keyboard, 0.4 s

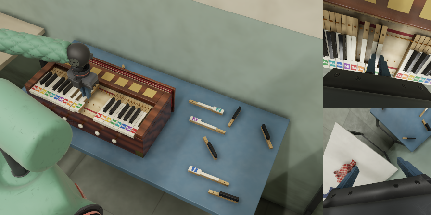R 555 806 616, 0 100 0, -40 0 92, 110. L -291 1085 994, 0 100 0, 89 0 -46, 11. Camera 1243, 1 76 65, 100 -1 0

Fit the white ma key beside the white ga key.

L> f5 x10
